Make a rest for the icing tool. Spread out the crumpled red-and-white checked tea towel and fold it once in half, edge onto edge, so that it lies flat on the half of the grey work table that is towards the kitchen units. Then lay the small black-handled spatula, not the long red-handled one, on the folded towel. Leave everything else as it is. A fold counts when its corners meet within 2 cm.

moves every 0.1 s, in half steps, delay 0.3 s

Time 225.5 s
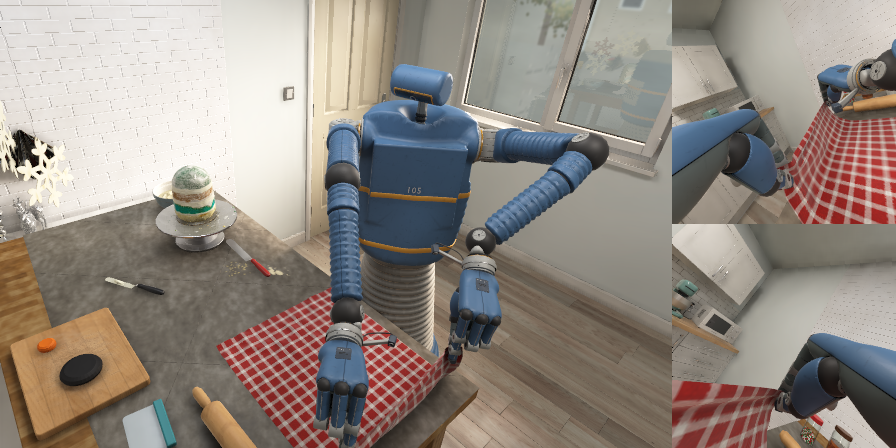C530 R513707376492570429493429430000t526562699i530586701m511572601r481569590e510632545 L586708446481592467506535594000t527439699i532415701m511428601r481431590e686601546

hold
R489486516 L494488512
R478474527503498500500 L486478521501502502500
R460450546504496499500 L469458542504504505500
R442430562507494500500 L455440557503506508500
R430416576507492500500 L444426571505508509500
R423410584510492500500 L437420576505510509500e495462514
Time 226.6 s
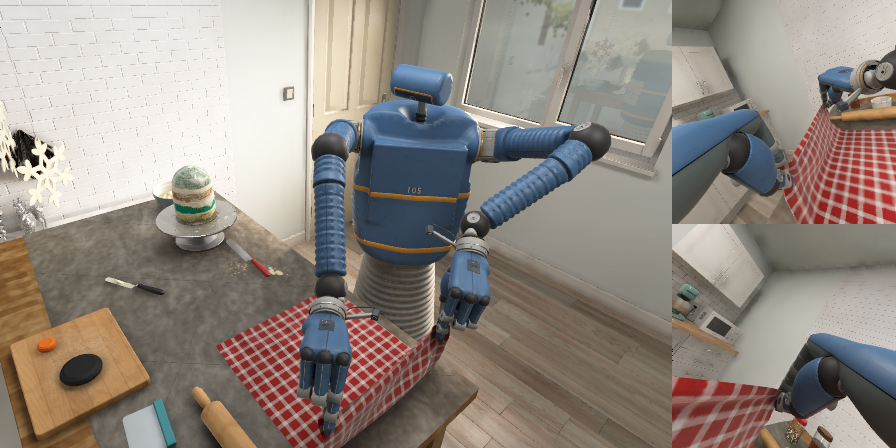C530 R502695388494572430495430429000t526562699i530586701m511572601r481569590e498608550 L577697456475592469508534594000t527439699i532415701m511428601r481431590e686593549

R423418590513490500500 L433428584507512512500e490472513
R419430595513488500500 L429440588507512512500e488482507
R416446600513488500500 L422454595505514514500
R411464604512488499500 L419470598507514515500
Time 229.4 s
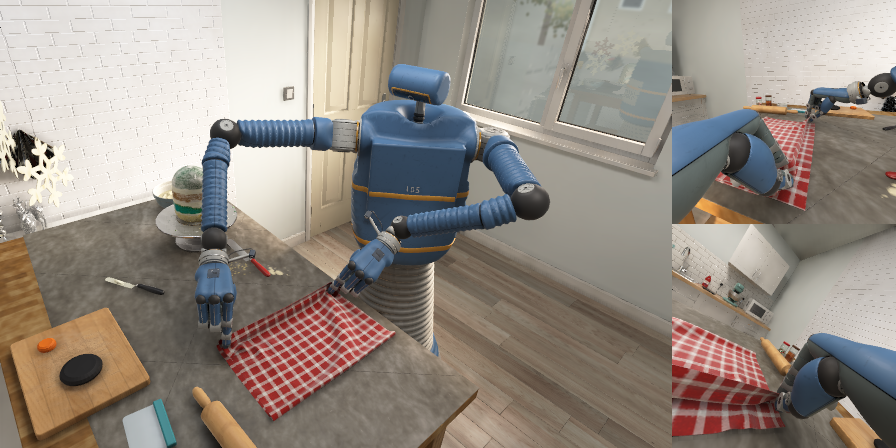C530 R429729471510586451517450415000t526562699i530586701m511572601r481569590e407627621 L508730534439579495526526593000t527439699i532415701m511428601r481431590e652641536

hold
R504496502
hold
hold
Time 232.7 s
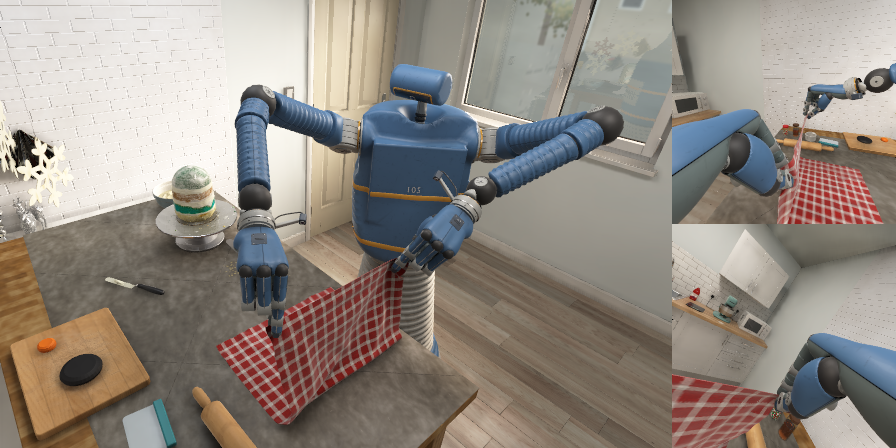C530 R472667422509587451517450415000t526562699i530586701m511572601r481569590e442588585 L550670487440580495526525593000t527439699i532415701m511428601r481431590e697586556

R444592575 L444584571e446590453
R444592575 L444586571e443590455
R443592577 L444584571e437584460
R444590575 L442586572e434588463
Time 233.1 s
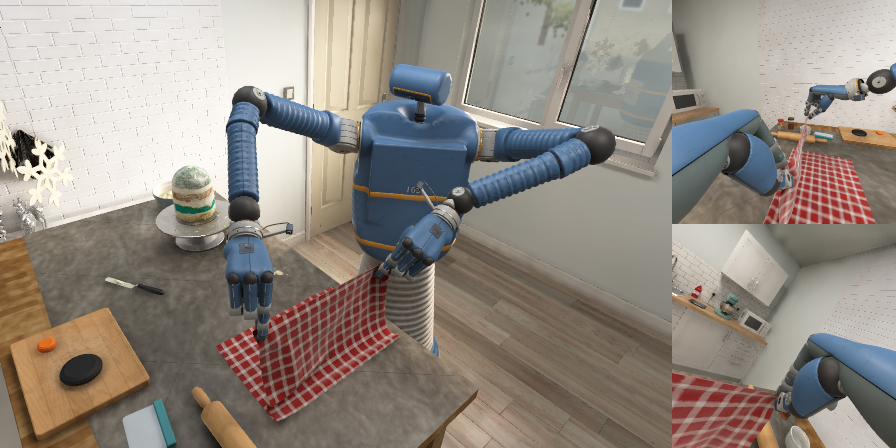C530 R462681433509586450517449416000t526562699i530586701m511572601r481569590e434591591 L541684497440580494525526593000t527439699i532415701m511428601r481431590e691599548

R443590577 L444586571e427588468
R443590577 L444586571e430588471
R444590578 L444586571e423588476
R446590577 L444584571e424588480
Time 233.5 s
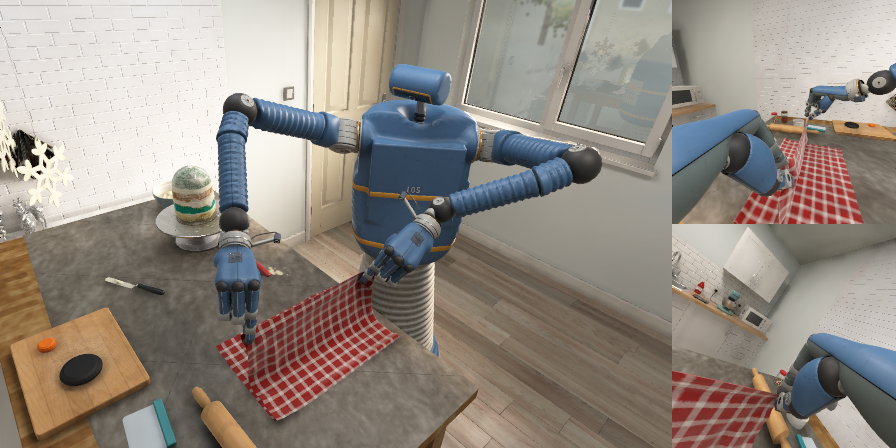C530 R452696444509586450517449416000t526562699i530586701m511572601r481569590e425599598 L531698508440580495526526593000t527439699i532415701m511428601r481431590e682612542

R446590577 L445584570e421588485
R445586573 L448580567e421584490
R448580570 L450576563e425578494
R455566563e482550526 L455564557e433568501
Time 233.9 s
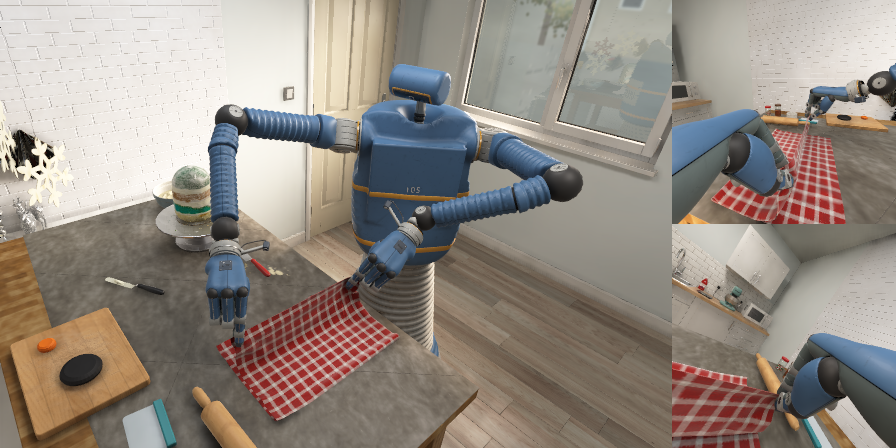C530 R442711455509586450517450415000t526562699i530586701m511572601r481569590e415611608 L522712519440579495526526593000t527439699i532415701m511428601r481431590e671625538

R463556554e489536516 L462554549e438558502
R471544545e495526506 L469544542e451548502
R475536537e499516498 L477534535e461538502
R484522528e503508488 L482524526
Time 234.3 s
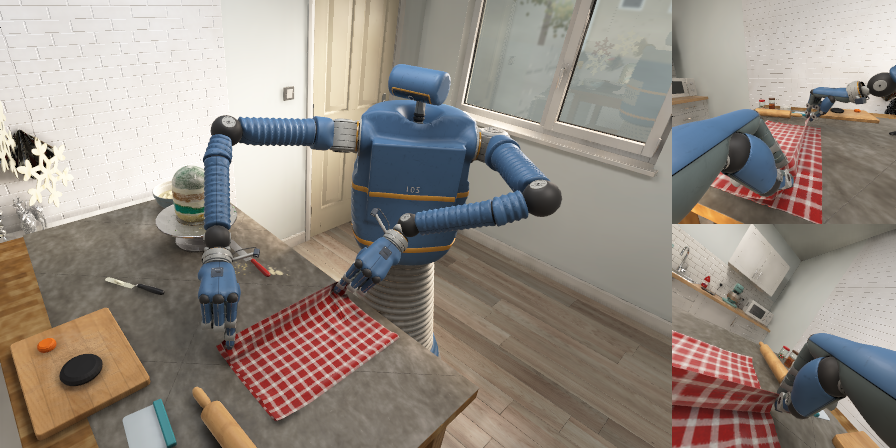C530 R433724466509586450517450415000t526562699i530586701m511572601r481569590e409623617 L513725529439579495526526593000t527439699i532415701m511428601r481431590e659638536

R489514521e505502486 L489516519
Re505502486
hold
hold
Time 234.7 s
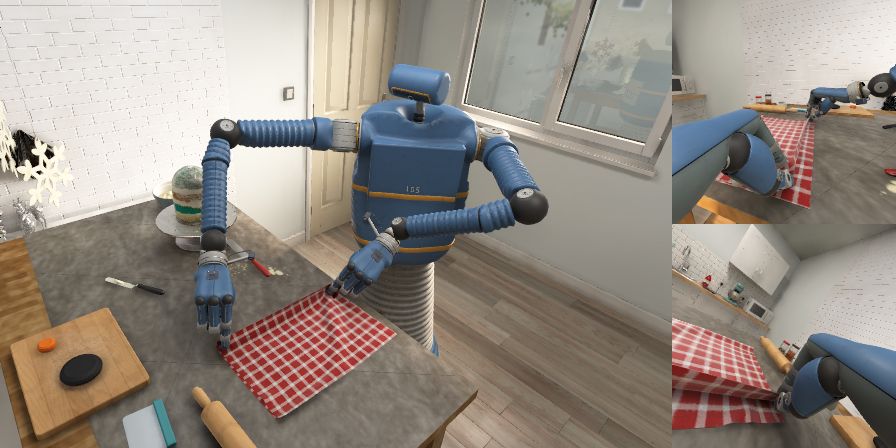C530 R428731472510586450517449416000t526562699i530586701m511572601r481569590e407626620 L508732535439579495526526593000t527439699i532415701m511428601r481431590e653645537

hold
hold
hold
R504496502502500499500t503526491i504477491m500499501r500499501 Lt502475491i503523491m500501502r500500501
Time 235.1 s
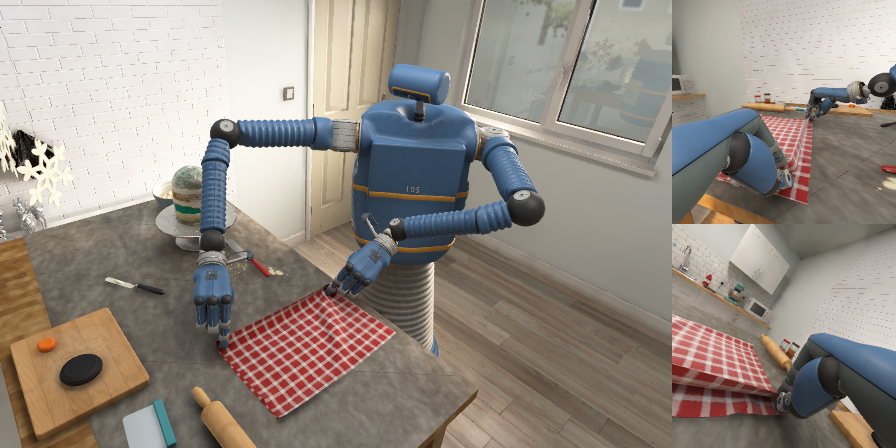C530 R427732473509586451517450415000t526562699i530586701m511572601r481569590e407627621 L507733536439579495526526593000t527439699i532415701m511428601r481431590e651646537

Rt501511495i501492496m500498508r500497507 Lt501489495i499504498m500502508r500503507
Rt500494498i498511500m500501512r500499510 Lt500505498i497492499m500499511r500504512
Rt500488499i498514500m500499515r500497513 Lt500512499i497490498m500501514r500500511
Rt500486500i498515500m499499511r500498510 Lt501514500i498485499m500501511r500501509
Rt500491500i499508499 L502496503t500509501i499489500m500502506r500501506
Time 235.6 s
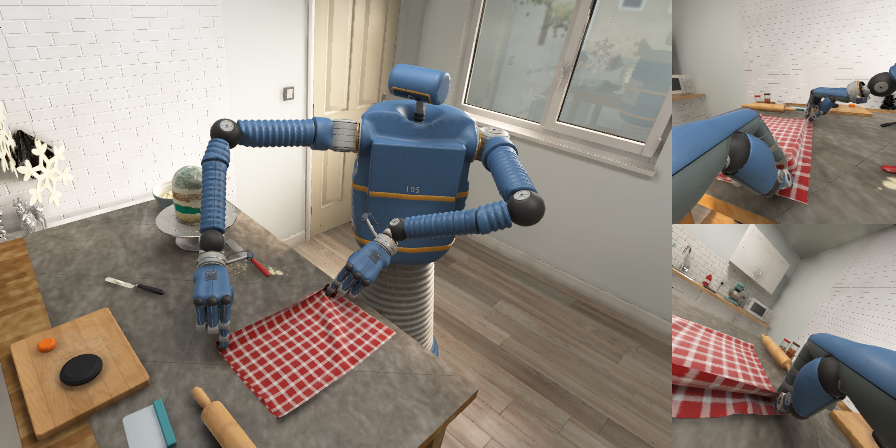C530 R427732473510587451517450415000t526562699i530587701m511570606r482567594e407626621 L507733536439579495526526593000t526438698i531413701m511429606r482433594e651646537

Rt500495500i500502499 Li499495501m500500503
Rt500496501i500499500m500500501r500500501
R501498504 L501498504502500499500i500501500
R499498508500504503500 L502498509506500498500t499500500
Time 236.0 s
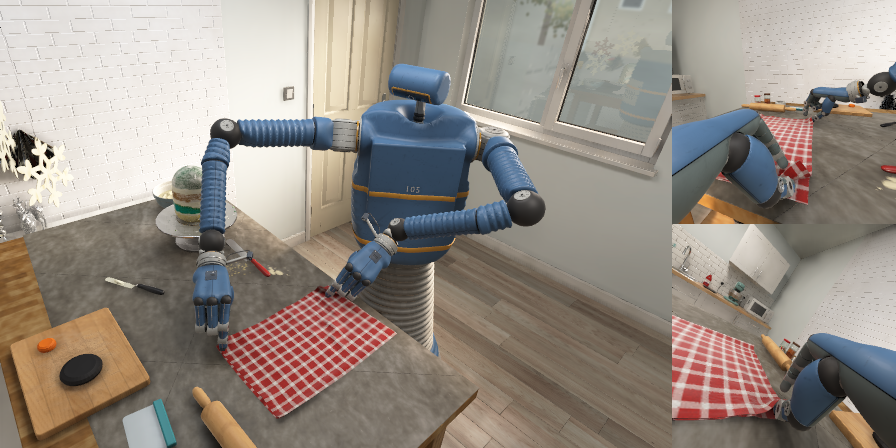C530 R428732473510587451517450415008t526552697i529601700m510570619r482565606e407626620 L507733536439579495526526593010t527451698i529399700m511430619r482435606e652646537

R494496512501506504500t501496501 L499496516512502493500
R490494520501510504500 L499496526520502490500
R488492524502512506500t500495501 L497496532525504486500
R486490528502514506500t499495501e497492512 L498496537531504484500
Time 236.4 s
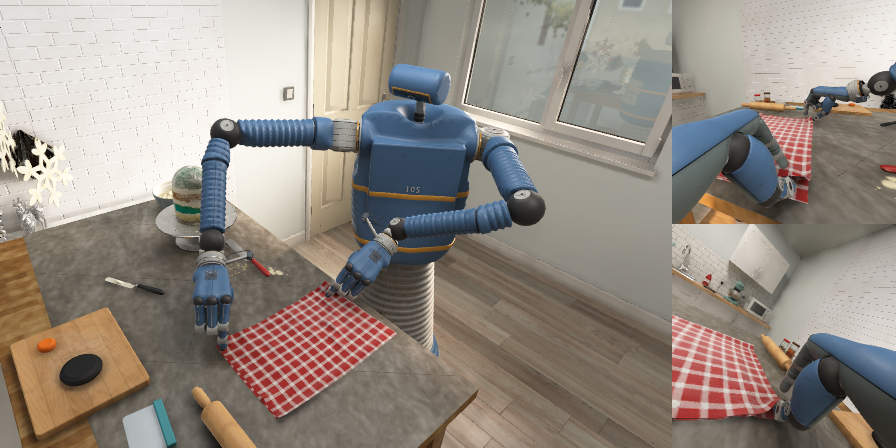C530 R427732473509587451517450415008t527551698i529600700m511570620r482565606e407626621 L507733536440580496526524594009t527450698i529400700m511430620r482435607e651645537

R491488527503514508500e503474500 L498496540531504484500
R491486527505514506500t498496501e507462492 L498494540529504485500
R491484527506514508500e512448483 L498494540525504486500
R487480525506514508500t499499500 L498496540522504486500
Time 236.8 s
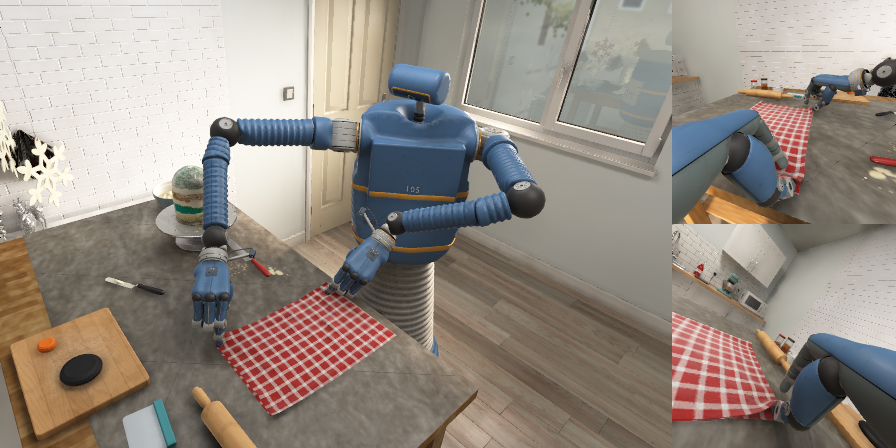C530 R424732476504588452512452413010t527549698i529600700m511570620r482565606e406627625 L507733542446584509529508595010t526450698i529400700m511430620r482435607e649639536

R484476525508514507500t500501500 L499498538519504488500
R484474525508512507500t500503499 L500498540519502488500e469474506
R482466526510512507500 L508490540515502491500
R481452527512512509500 L516478541512502493500
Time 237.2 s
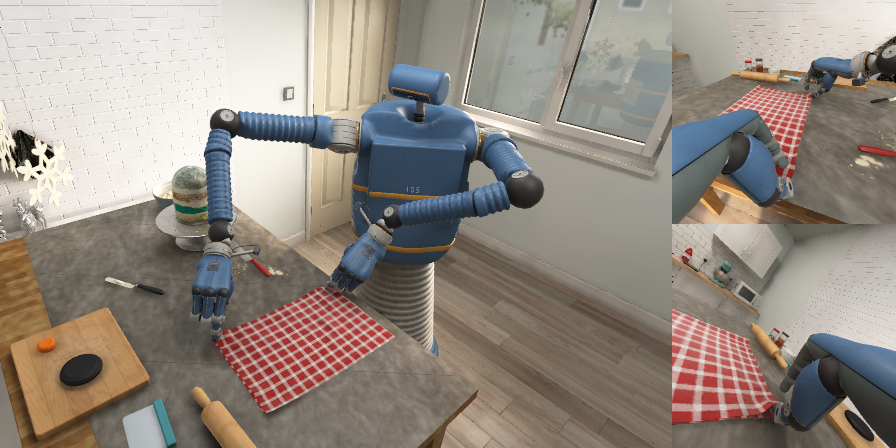C530 R421730480497589454507454411013t526546699i529600700m511570620r482565606e407619626 L506733549453585523531492595010t526450698i529400700m511430620r482435607e646630537

R479440531513514510500t500501500 L532462536506502495500
R476430534513514510500 L548446523502500496500
R472434536516516511500 L566436500495496494500
R471444538517514509500 L580432473491494492500e552428508
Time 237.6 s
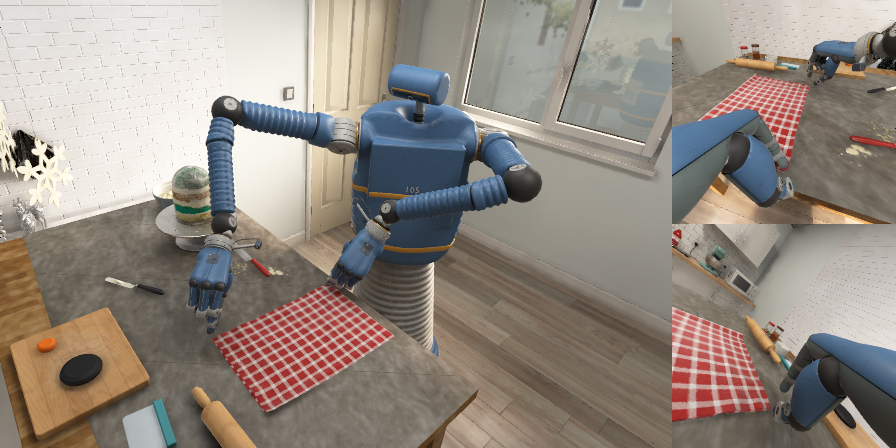C530 R417726485491590458502458409010t526549698i529600700m511570620r482565606e410607624 L507732555457585531531482593010t526450698i529400700m511430620r482435607e644626537

R468456537517516509500 L590434453487492490500e561424511
R470464536517514509500 L596434438484492489500e565424516
R470468536516516511500 L599434432483492488500e570420519
R472470536517514512500 L601432428483490488500e569418525
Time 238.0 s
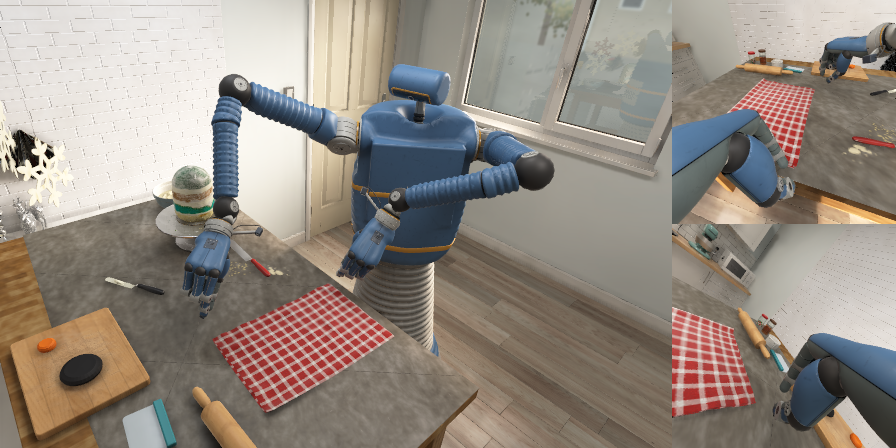C530 R412717491483592466496465407009t526550698i529600700m511570620r482565606e418588621 L518723555459587527528484595010t526450698i529400700m511430620r482435607e650616538

R472470536517516512500 L601432428483490488500e568424529
R472470536519514511500 L601432428485490487500e567428532
R472470536517516509500 L599432429483490488500
R472470536517514509500 L601432428482490486500
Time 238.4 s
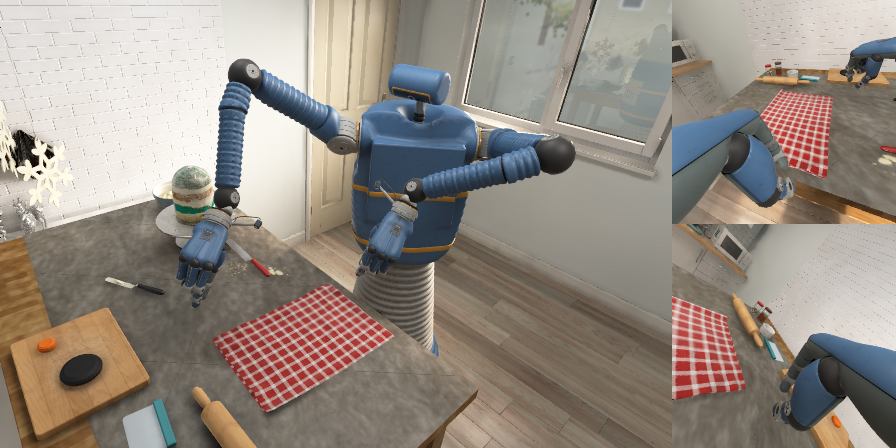C530 R406712498476594475490472405009t526550698i529600700m511570620r482565606e428575616 L533712544462591517522491597010t526450698i529400700m511430620r482435607e662604541

R474472535516514511500 L598432430482490486500
R476474534516514511500 L596434431483490488500e559446538
R479478529515512509500 L585442440486490488500e550458532
R484482522510510507500 L566454452488492491500
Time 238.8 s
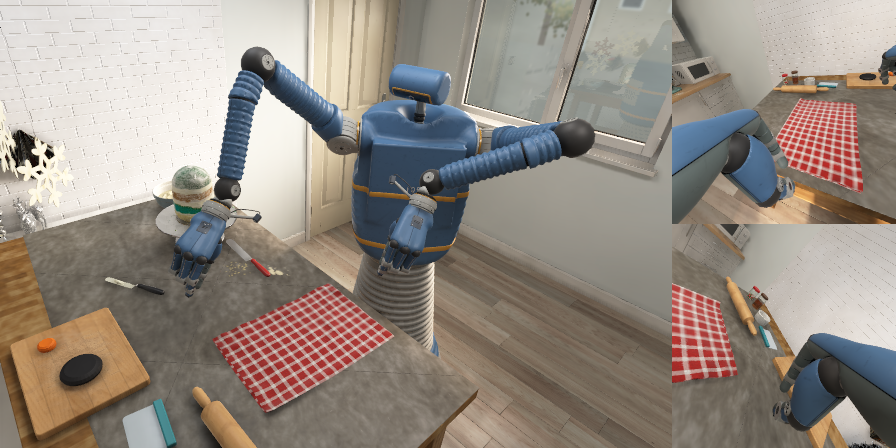C530 R400708504470594485483480404009t526550698i529600700m511570620r482565606e440564610 L549702531467594507517499599010t526450698i529400700m511430620r482435607e675592547

R493486513506506505500 L544472469
R496492508
L509494495498498497500
hold
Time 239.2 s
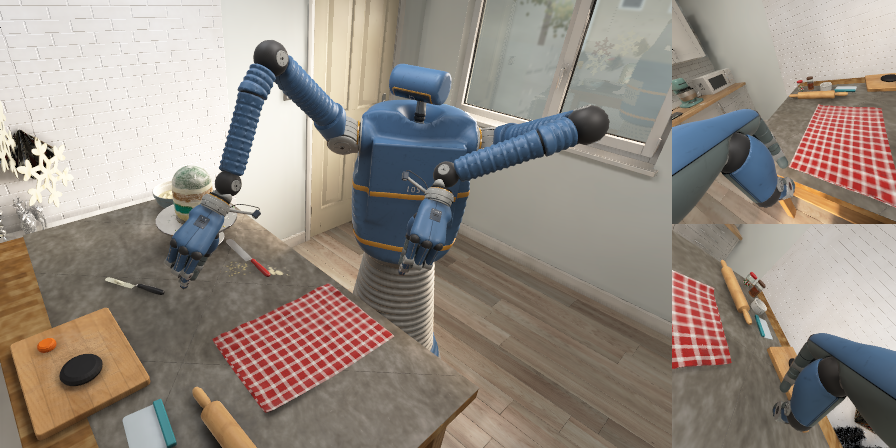C530 R395705509465594494477485404009t526550698i529600700m511570620r482565606e451558605 L562694521472596498512505599010t526450698i529400700m511430620r482435607e685584553

hold
L504496502
Ri500501500
Rt500493502i499510502
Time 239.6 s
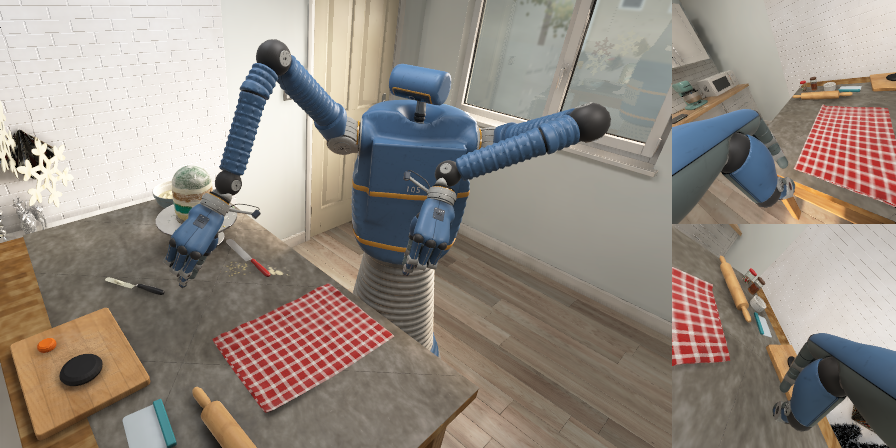C530 R395705510464593495476486404009t526550698i529600700m511570620r482565606e454557603 L564693520474596497511506599010t526450698i529400700m511430620r482435607e686583554

Rt499473504i497531504
Rt500456503i498543502
Rt500443497i499546498
Rt501459495i500533495
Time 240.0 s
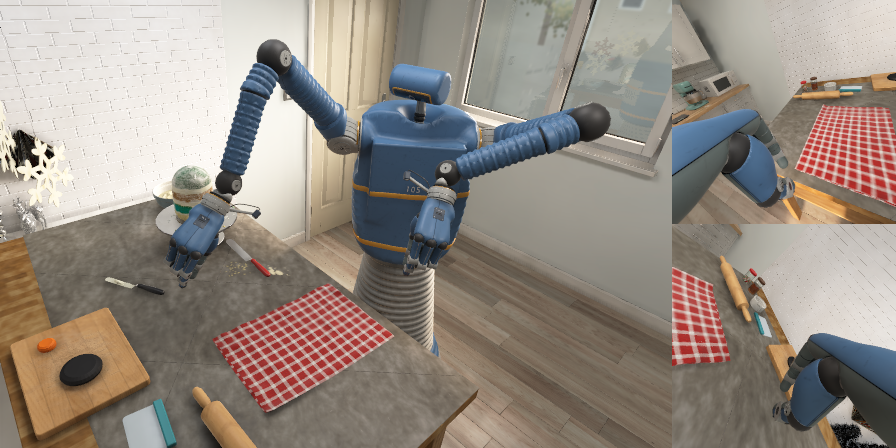C530 R395705510464593495477486404016t526546699i528606701m511570620r482565606e454557603 L564693520474596497511506599010t526450698i529400700m511430620r482435607e686583554

Rt500475495i500523495
Rt500491498
hold
hold
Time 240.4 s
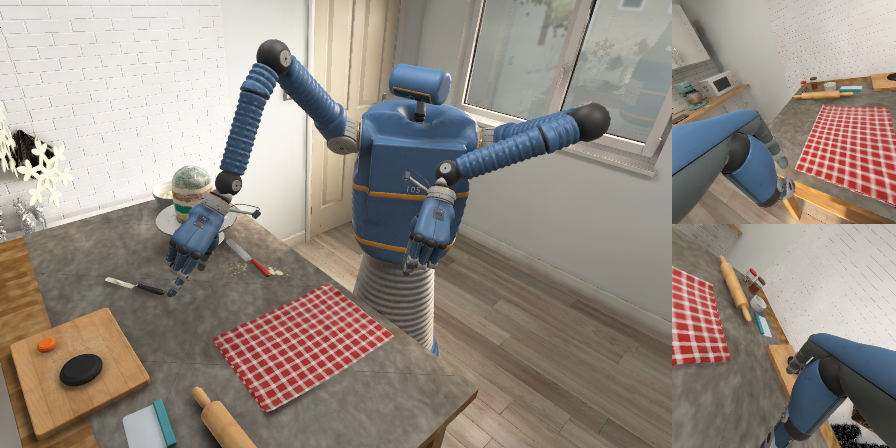C530 R395705510464593495477486404101t526487698i526657700m510570620r482565606e454557603 L564693520474596497511506599010t526450698i529400700m511430620r482435607e686583554

R498496504t500506502i500492502
R495498506t500515502i500481502
R486502511502502499500t500515502i500481502
R478506514t500511500i500487500
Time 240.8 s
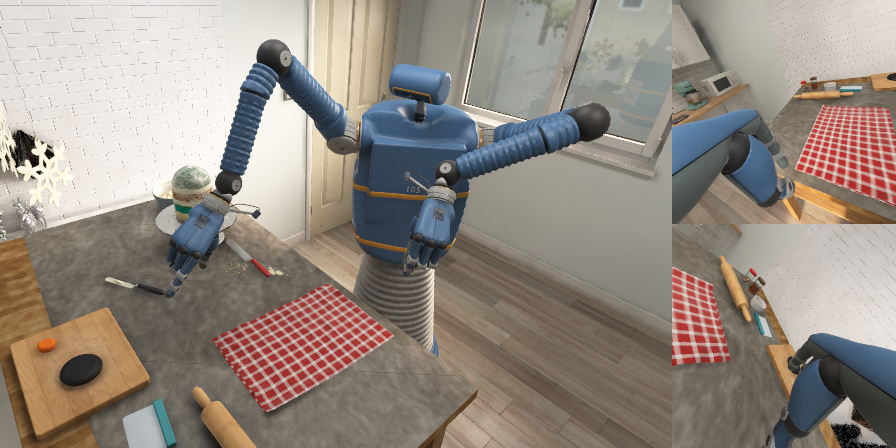C530 R395705510464593495477486404110t526482696i526666697m510570620r482565606e454557603 L564693520474596497511506599010t526450698i529400700m511430620r482435607e686583554

R467510520503502500500t500508499i500488500
R460512523t500509499i500488500
R455514527501502502500t500511500i500487500
R454514528t500512500i500488500
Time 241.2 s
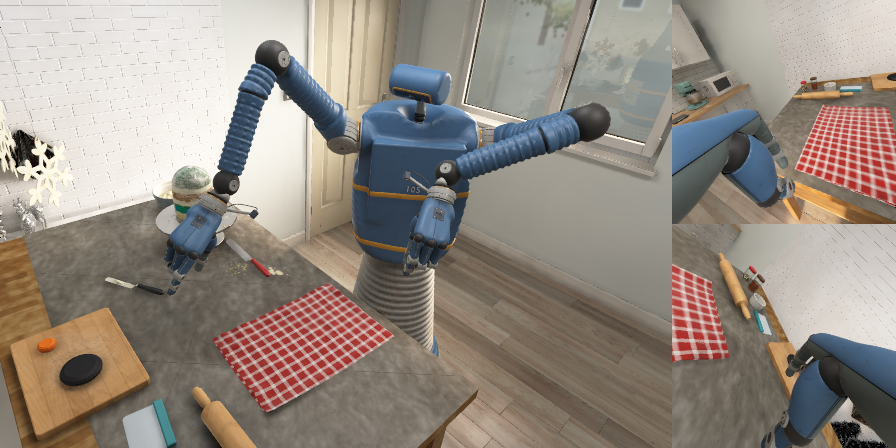C530 R392706511465593496476487404083t526499698i527645700m510570620r482565606e453558603 L564693520474596497511507599010t526450698i529400700m511430620r482435607e686583554

R454514528502502499500t500512500i500488497
R454514528502502499500t500511500i501488491
R452516527503502500500t500511500i503488483
R450514526503504500500t500510496i503489482
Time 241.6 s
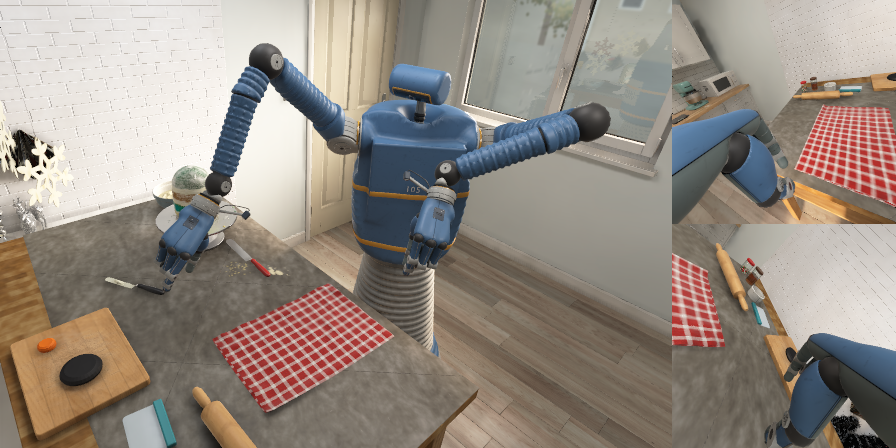C530 R385709515464593498475488404061t526512698i527629700m510570620r482565606e448561605 L564693520474596497511507599010t526450698i529400700m511430620r482435607e686583554

R451516528t501510491i502491488
R451514528t502510484i501497495
R452516529501502502500t502507486i501498499
R451514528501502502500t501505489i500499500
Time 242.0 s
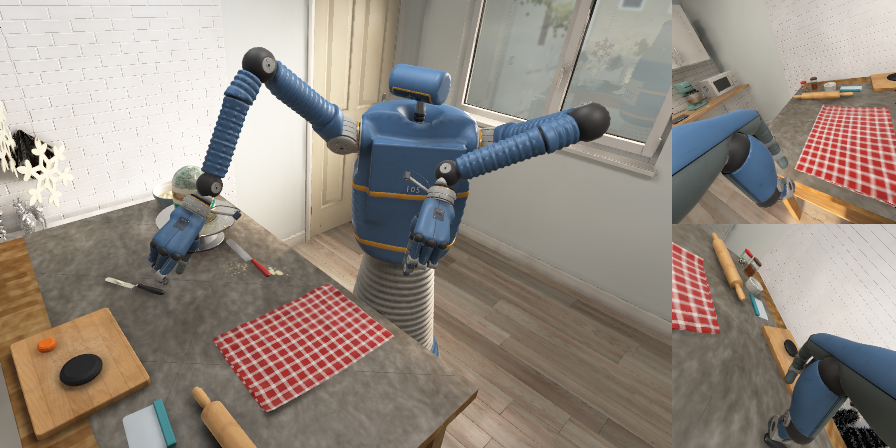C530 R377712519465594500474490404038t527526696i530612680m510570620r482565606e442564608 L564693520474596497511507599010t526450698i529400700m511430620r482435607e686583554

R451516528t501504493
R452516527503504500500t501504495
R451516528t501504498
R452514527t500504499
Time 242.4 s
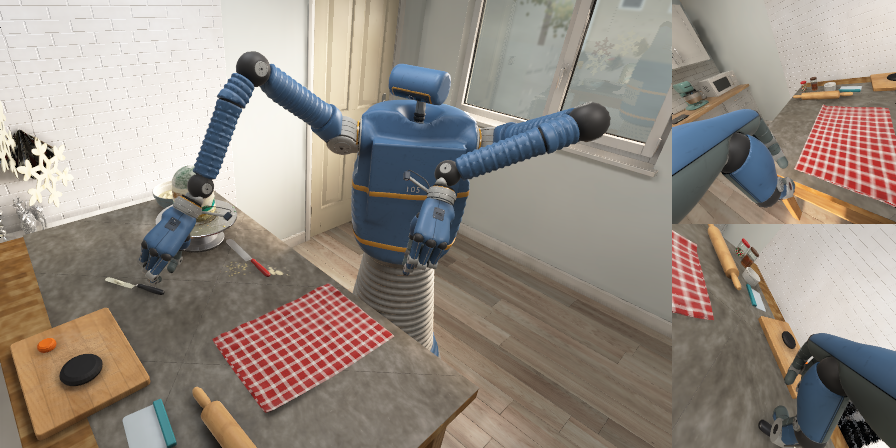C530 R368715523465594501473491404027t529536679i531609678m510570620r482565606e436568611 L564693520474596497511507599010t526450698i529400700m511430620r482435607e686583554

R454514528501502502500t500501501i501497499m500500499r500500499
R455516527500502500500t500501500i500499500m500501500r500499500
R457518526t500501500m500501500r500499500
R463520524500502500500m500500501r500500501
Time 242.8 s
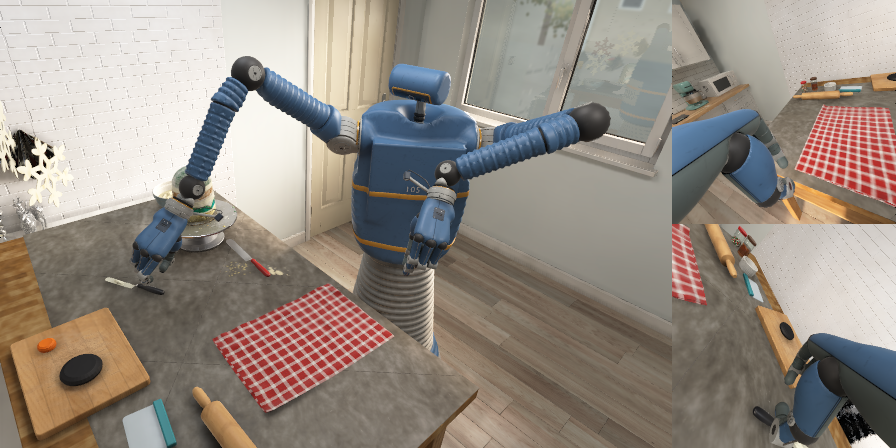C530 R360719527465594503471493404023t530541676i531609678m511570620r482565606e431572614 L564693520474596497511507599010t526450698i529400700m511430620r482435607e686583554

R467522520
R473524518
R477524515
R478528514
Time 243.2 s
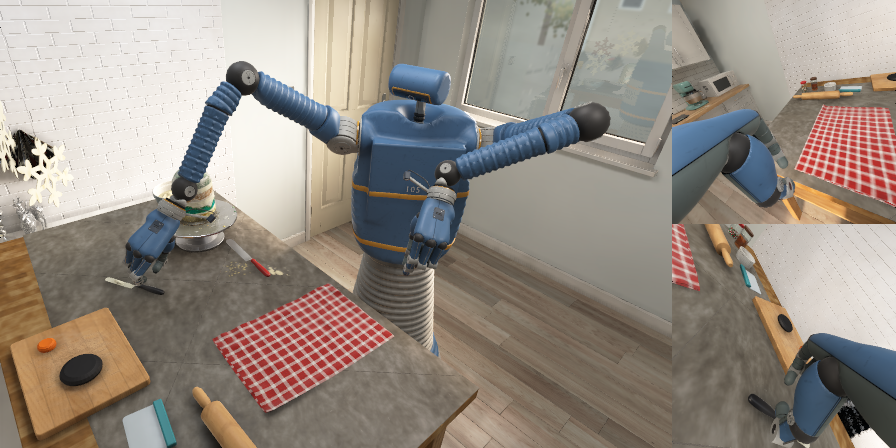C530 R353723531466594504470493405022t530542676i531608678m511570620r482564607e426577618 L564693520474596497511507599010t526450698i529400700m511430620r482435607e686583554

R480528513
R481526512
R484522512
R489516511
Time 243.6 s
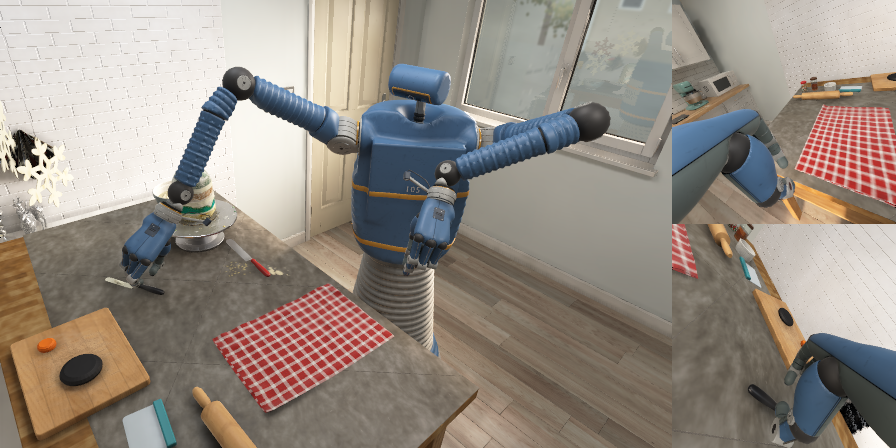C530 R349728533466594504470493405021t530542676i531608678m511570620r482564607e422582619 L564693520474596497511507599010t526450698i529400700m511430620r482435607e686583554

R492512509
R495506506
hold
hold
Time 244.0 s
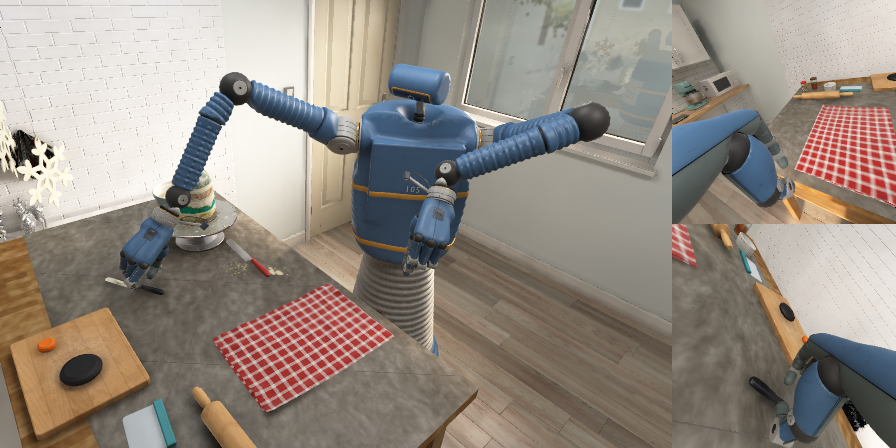C530 R345732535466594504470493405021t530542676i531608678m511570620r482565607e419586621 L564693520474596497511507599010t526450698i529400700m511430620r482435607e686583554

hold
hold
hold
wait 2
R501494502
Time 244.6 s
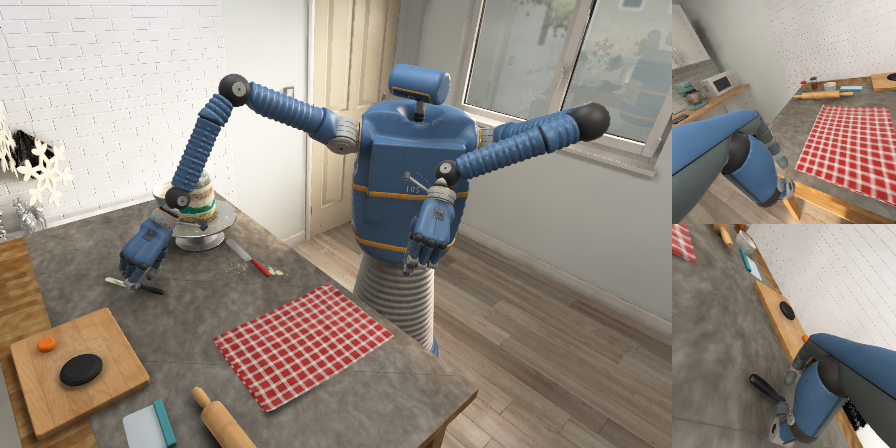C530 R345733535466594504470493405021t530542676i531608678m511570620r482565607e418588621 L564693520474596497511506599010t526450698i529400700m511430620r482435607e686583554

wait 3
R502498503
R502502503
R502508503
R504514502
R504518502
R504520502
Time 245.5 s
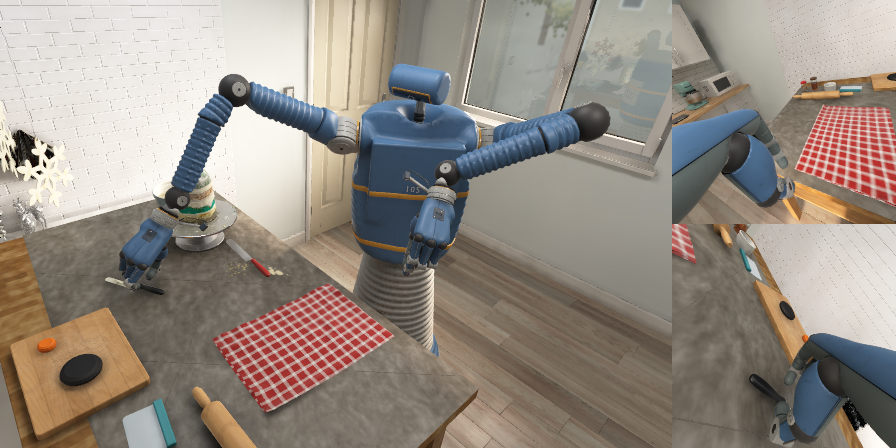C530 R345733535466594504470493405021t530542676i531608678m511570620r482565607e418588621 L564693520474596497511506599010t526450698i529400700m511430620r482435607e686583554

R502520503501500502500
R502518503
R504514502
R504508502
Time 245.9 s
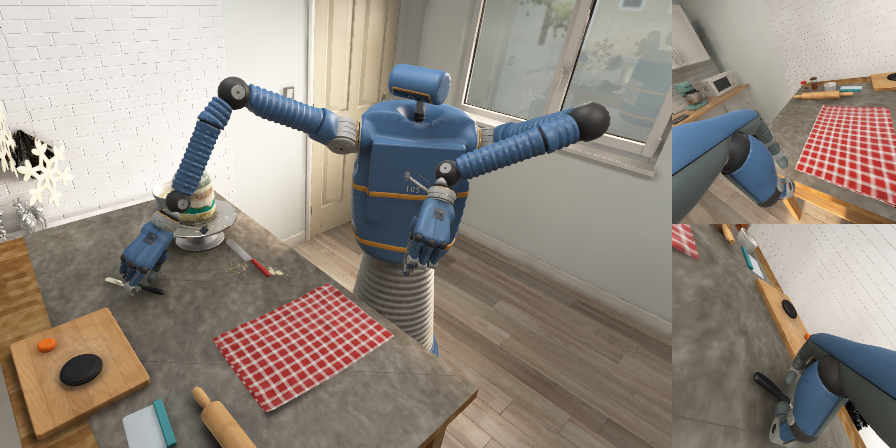C530 R345737535466594504470493405021t530542676i531608678m511570620r482565607e417591620 L564693520474596497511507599010t526450698i529400700m511430620r482435607e686583554

hold
R502504503
hold
Rt501504501i500496500
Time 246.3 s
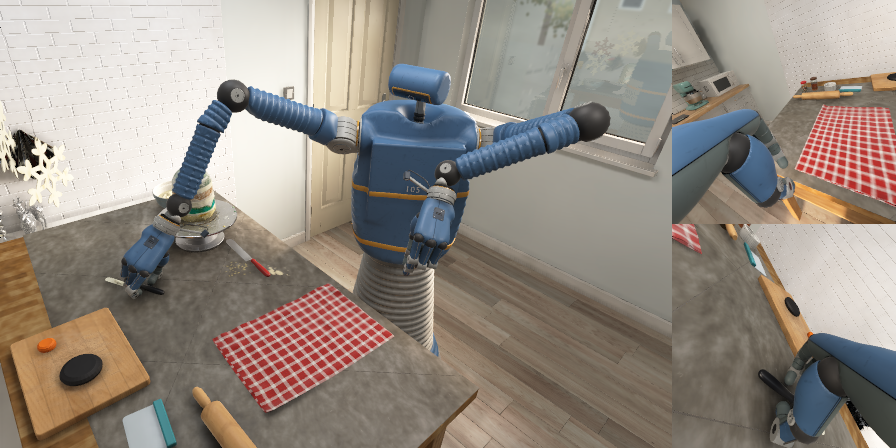C530 R345740535465594505470494405021t529542675i531608678m511570620r482565607e417592619 L564693520474596497511507599010t526450698i529400700m511430620r482435607e686583554

Rt501505501i500495500
hold
Ri500495500
Ri501495500
Rt501502500i501495500
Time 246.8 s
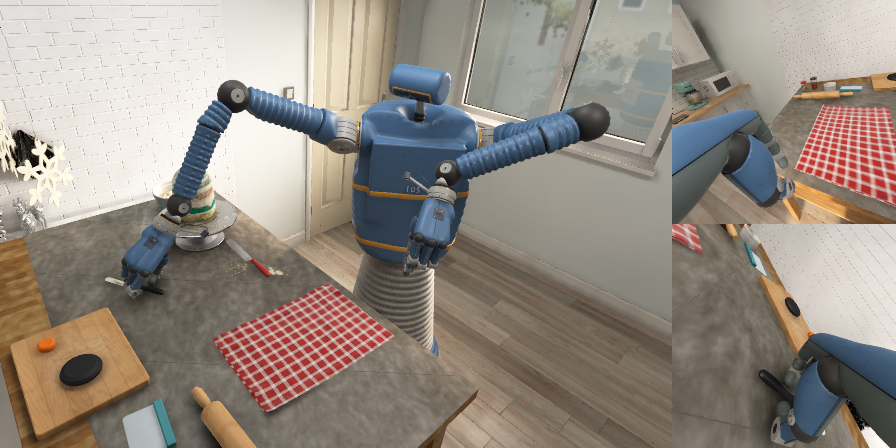C530 R345740535465594505470494405018t528544675i531605678m511570620r482565607e417593619 L564693520474596497511506599010t526450698i529400700m511430620r482435607e686583554

Rt501503500i501495500
Ri500495500
Rt500503500i500495500
Rt500503500i500495500
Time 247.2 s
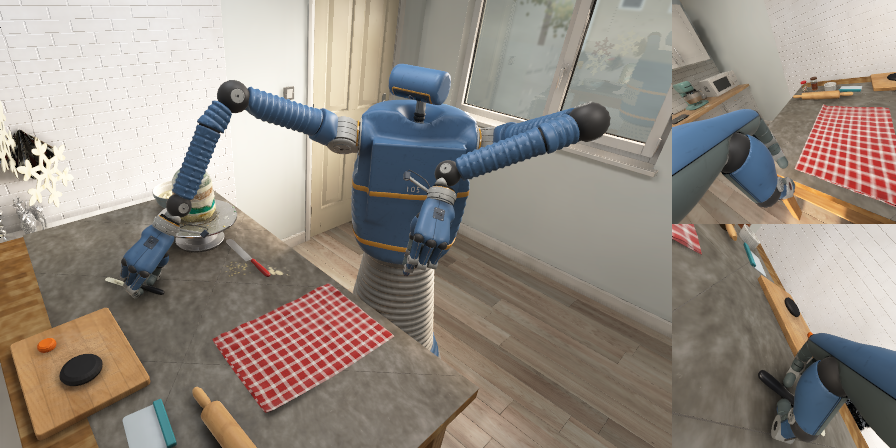C530 R345740535465594504470493405013t529547675i532601678m511570620r482565607e417593619 L564693520474596497511506599010t526450698i529400700m511430620r482435607e686583554

Rt500504500i500495500
Ri501495500
R505504509t501504500i501495500
Rt500499500i500499500
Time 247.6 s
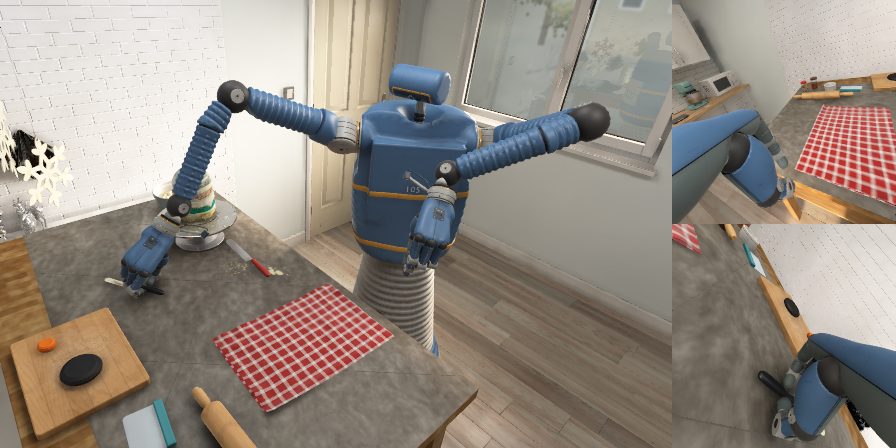C530 R345740534465594504470493405008t529550675i532597678m511570620r482565607e417593619 L564693520474596497511506599010t526450698i529400700m511430620r482435607e686583554

Rt500501500i500498499m500500498r500500498
Rt501504498i501495497m500499495r500500495
Rt501506498i501494497m500499495
Rm500499495r500500495
Ri501494499m500500495r500500495
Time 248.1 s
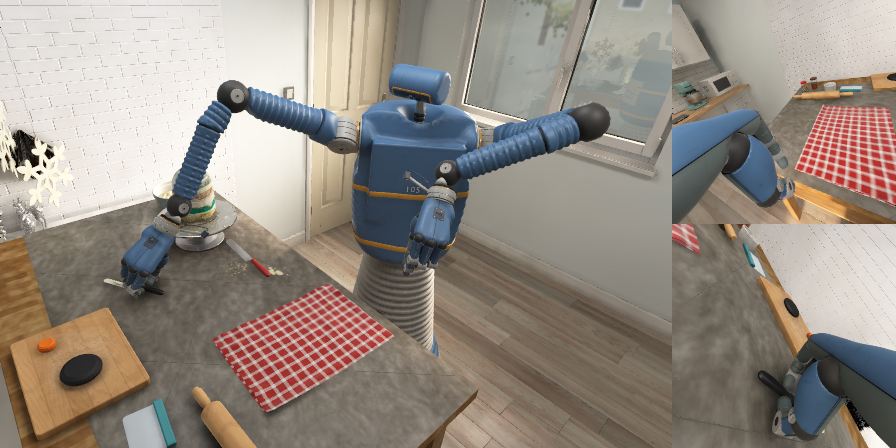C530 R345740534465594504470493405005t529552676i532595678m511570620r482565607e417593619 L564693520474596497511506599010t526450698i529400700m511430620r482435607e686583554

Rm500500495
Rm500500495r500501495
Rt501506498i501494498m500500495r500501496
Rm500500495r500501496
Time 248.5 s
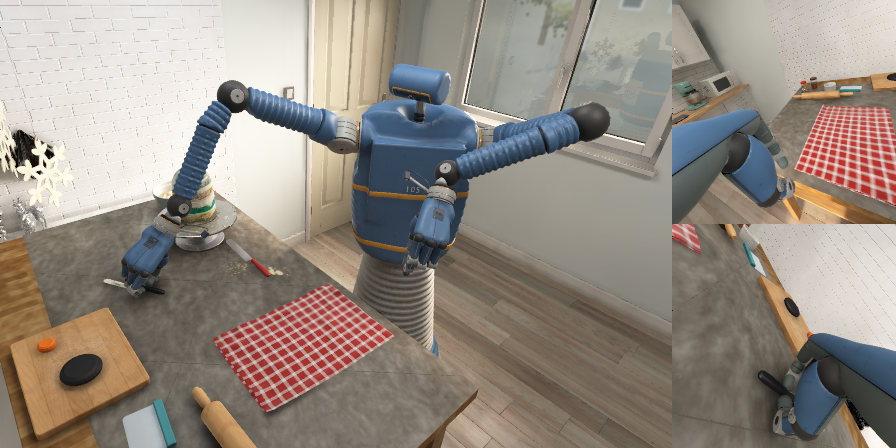C530 R345740535465594504470493405002t529554675i533594677m511569613r482565600e417593619 L564693520474596497511506599010t526450698i529400700m511430620r482435607e686583554

R503500508m500500495r500501496
R503494508
R505484506m500502497r500502497
R505470504
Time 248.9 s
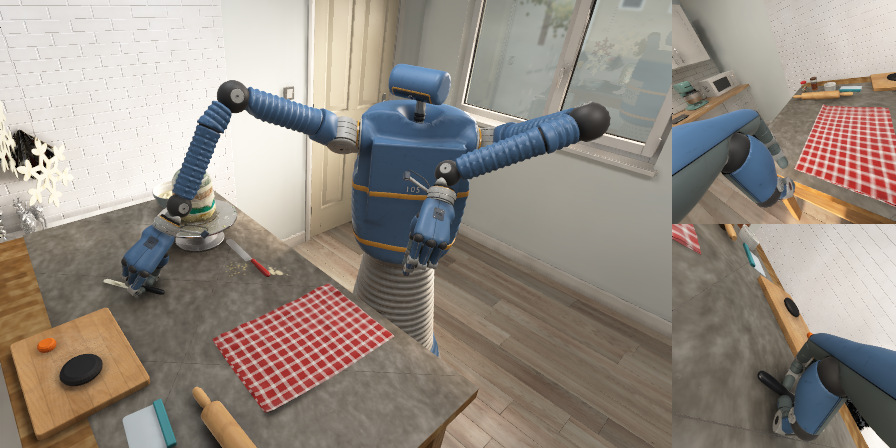C530 R345740534465594504470493405002t529554675i533594678m511569607r482566595e417593619 L564693520474596497511506599010t526450698i529400700m511430620r482435607e686583554

R507452500t501505499i501495499m500502498r500502498
R511438494t501504499
R512438493t501502499i500498499r500501500
R511450491t501503499i500497498m500500501r500500501
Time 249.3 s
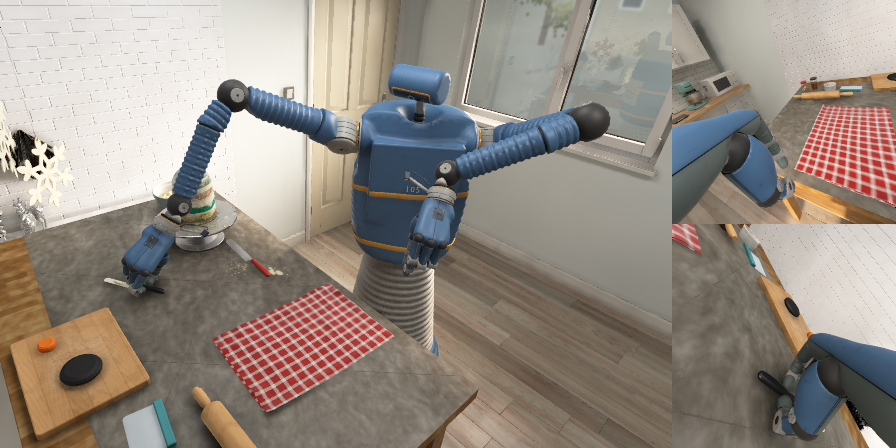C530 R345739535465594505470494405002t529554675i533594678m511570603r482567591e417592619 L564693520474596497511506599010t526450698i529400700m511430620r482435607e686583554

R508464494i500496498
Ri500497499
Rt500503499r500500501
Rm500500502r500499502
